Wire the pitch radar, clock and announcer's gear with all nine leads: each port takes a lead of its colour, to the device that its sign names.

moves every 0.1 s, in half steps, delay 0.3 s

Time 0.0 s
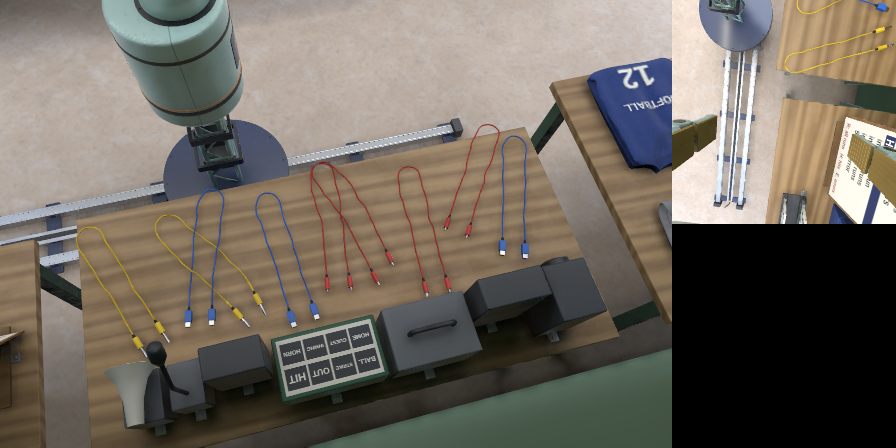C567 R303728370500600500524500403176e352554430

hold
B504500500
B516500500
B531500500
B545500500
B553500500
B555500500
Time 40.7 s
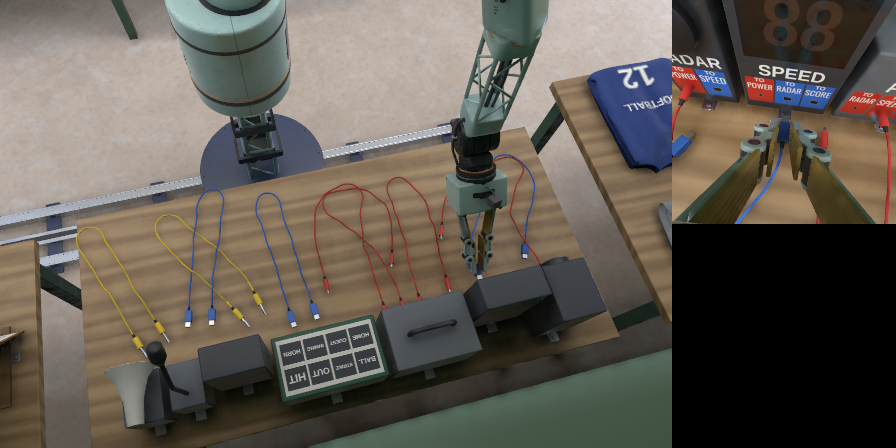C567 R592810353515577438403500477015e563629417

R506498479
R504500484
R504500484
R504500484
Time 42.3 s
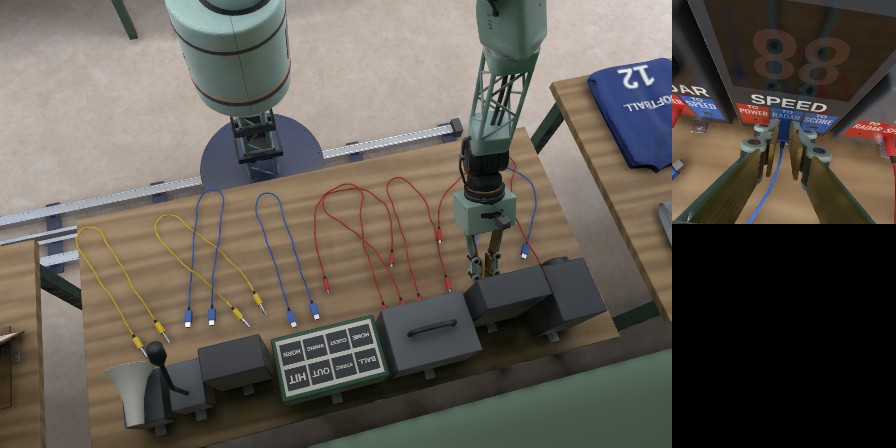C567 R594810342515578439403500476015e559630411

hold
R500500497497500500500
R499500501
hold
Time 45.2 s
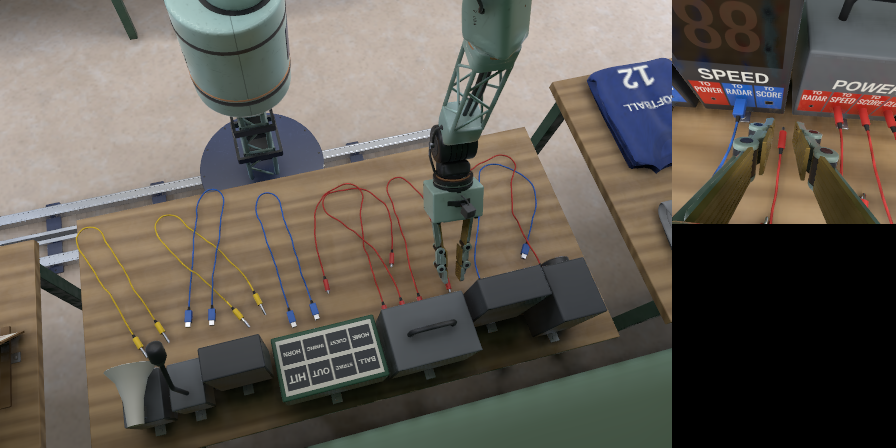C567 R575810347511577437401500483026e555628409

R500512500
hold
hold
R500500500500500500475
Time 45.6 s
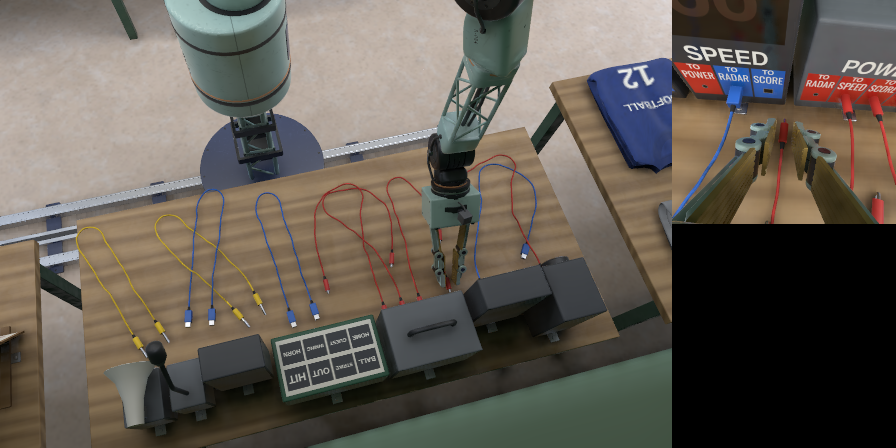C567 R575818347510577437401500484025e558635407

hold
hold
hold
hold
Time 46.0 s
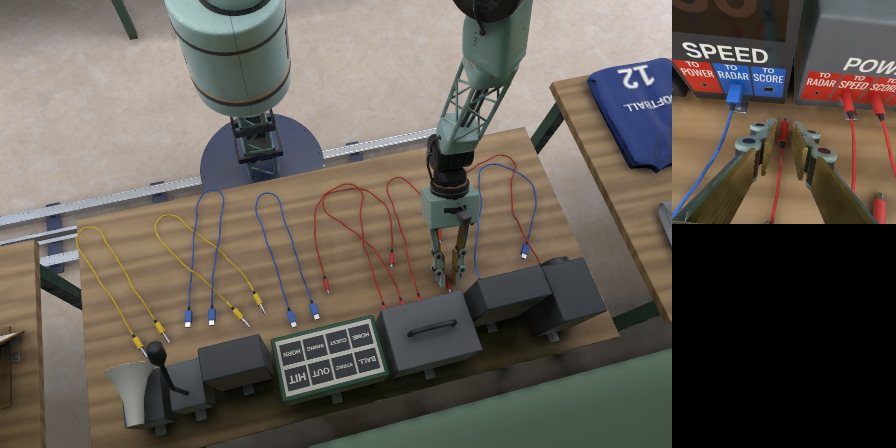C567 R575819347510577437401500484023e558636407

hold
hold
hold
R499484504
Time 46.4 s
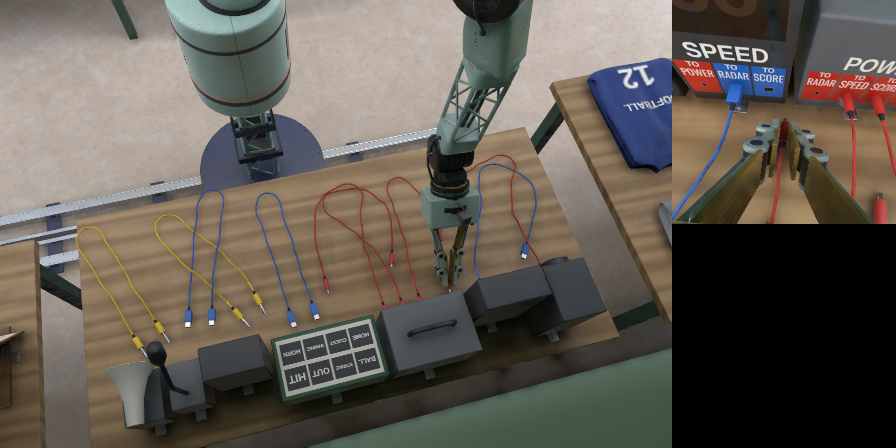C567 R575819347510577437401500484011e558636407

R498466511
R504442522500498500500
R517428529
R544432535501496501500
R569452537501494501500
R592482530499494501500
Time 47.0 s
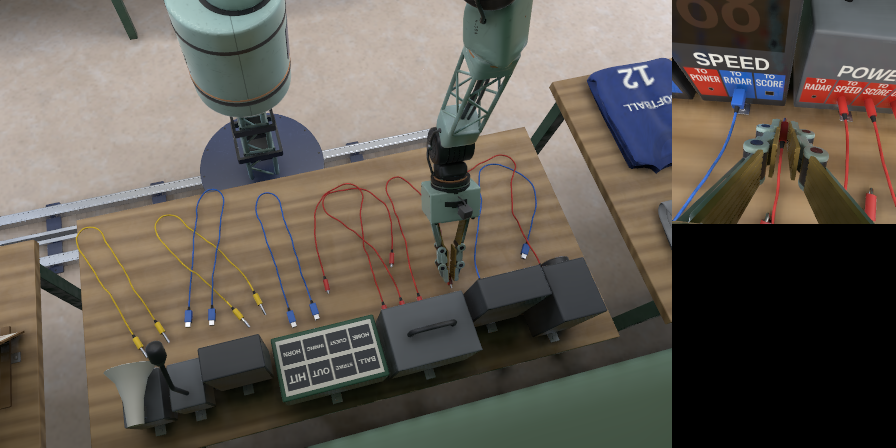C567 R575812349511576436401501483011e557630410

R596508523499494501500
R584528506499494499500
R564538496500494497500
R539534490
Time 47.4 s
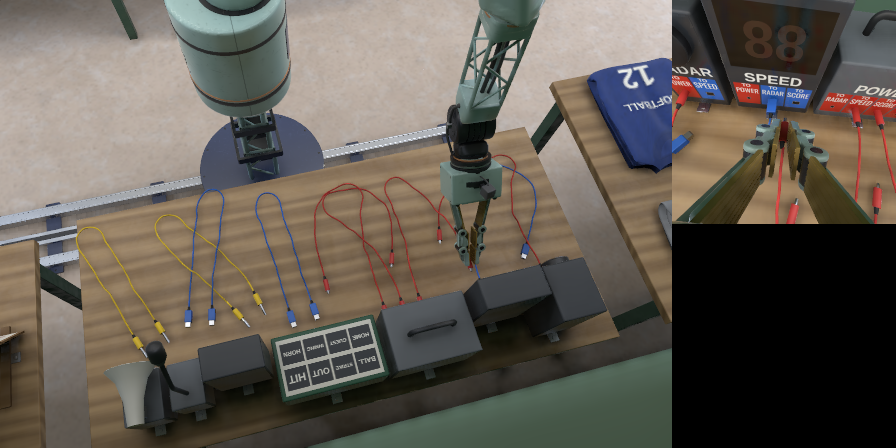C567 R588802356513577437402500480011e560621421

R522524491
R510512493
hold
hold
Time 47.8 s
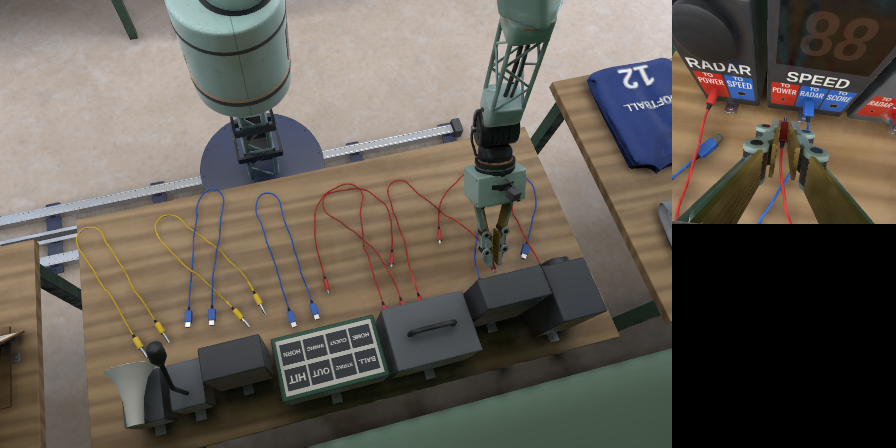C567 R602809357513577437403499478011e567629424

R499500501
hold
hold
R503500481496500499500
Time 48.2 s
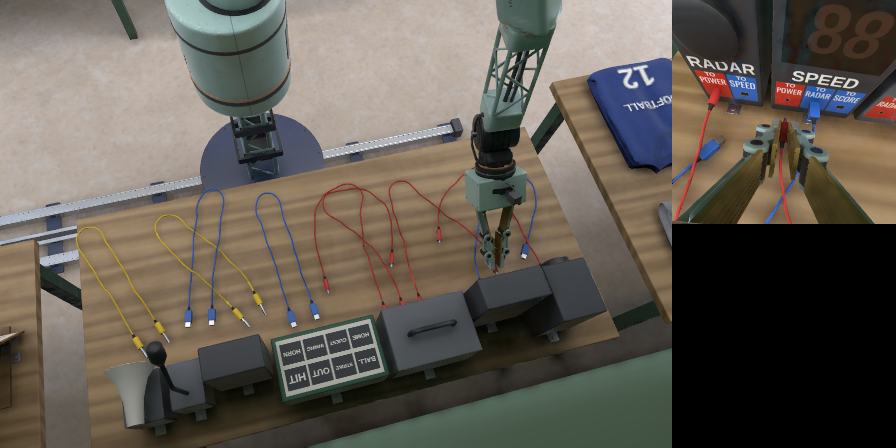C567 R603810356515577437403500476011e567630423

R508502464493500499500
R511502458494500497500
R510500466
R506498476
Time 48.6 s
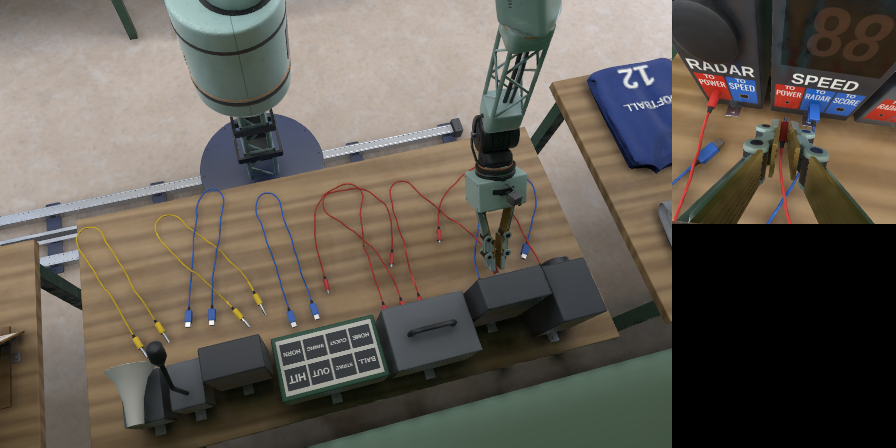C567 R603810353515575436403500477011e567631423

R503498481
R504498484
R504498484
R505498483
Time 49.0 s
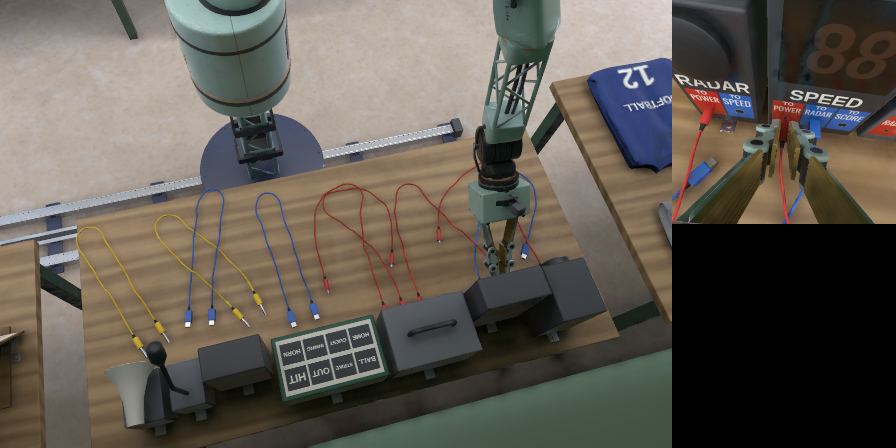C567 R605810347516574435403500477011e566633420

R506498481497500500500
R506500479
R506498479
hold
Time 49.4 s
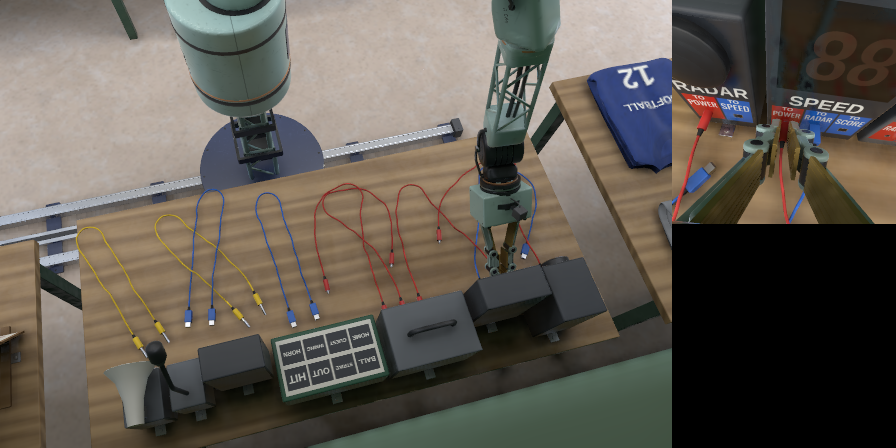C567 R606810345516575436403500477011e565633418

hold
R504500490
R501500501
R500500503
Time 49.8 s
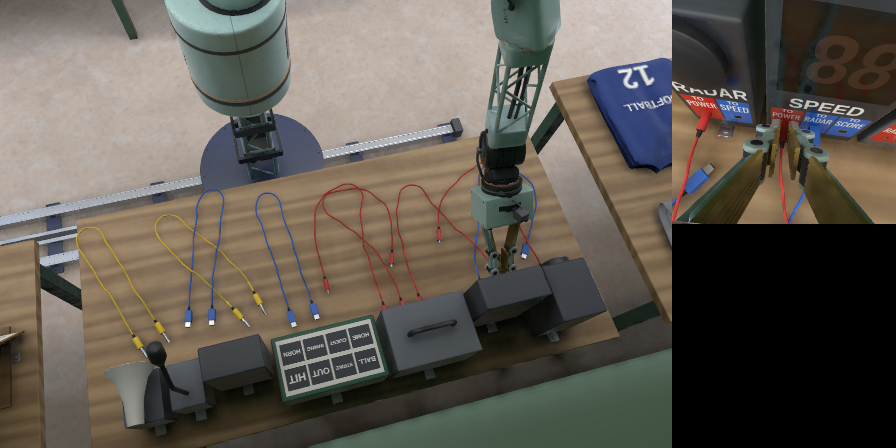C567 R606810345515576437403500476011e565633418

hold
hold
R500500500500500500518
R500500500
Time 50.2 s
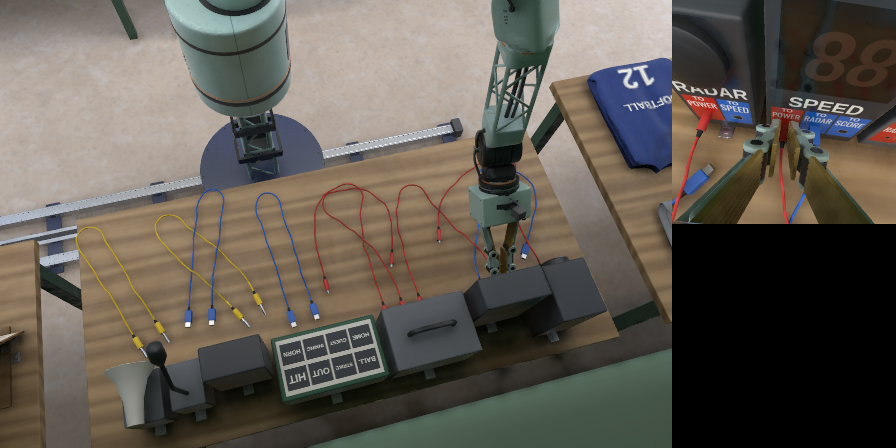C567 R605810345516574434403500476011e566634418

hold
hold
R500500500
hold
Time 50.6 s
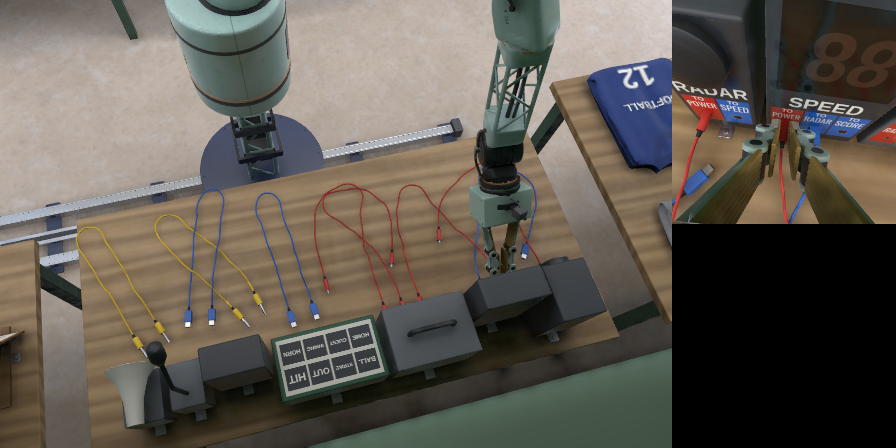C567 R606810345516574435403500476018e566634418

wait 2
R499492504
R498480511
R507468525500506500500
R523462540503518500500
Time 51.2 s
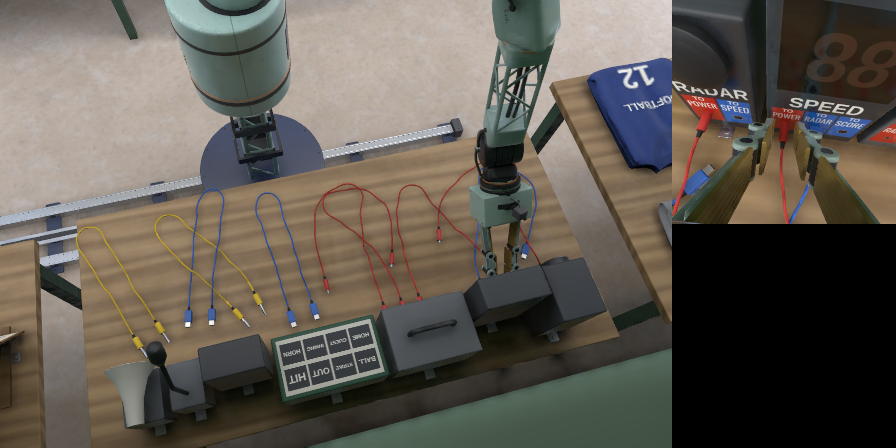C567 R606810345516574435403500476029e566634418

R537468548501528501500
R544480546501532501500
R544494541501532501500
R545500536501534501500
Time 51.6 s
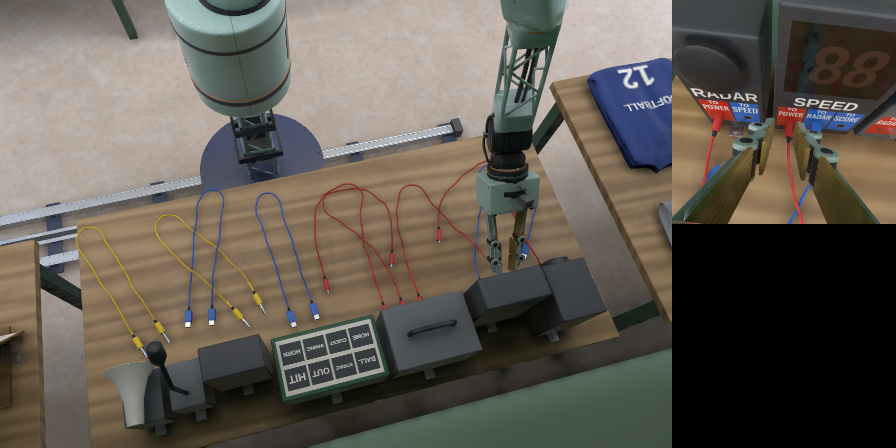C567 R608804351512574434401501484029e567629424

R547500538501536501500
R548506539503536500500
R547512538503534500500
R546518539501530499500
